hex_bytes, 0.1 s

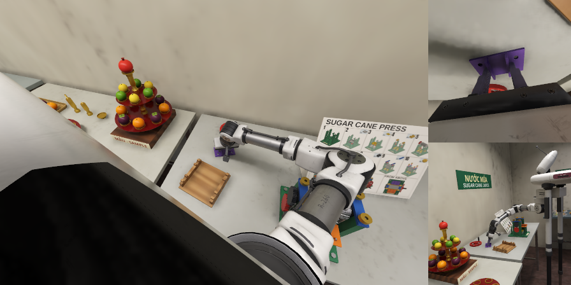R 53 651 528, -4 93 37, -99 1 -14, 41. Base. Head 34 49. Camera 671, 0 75 66, 100 0 0

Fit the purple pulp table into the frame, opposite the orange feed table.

7F27F67BE80B801818B83800800800800800
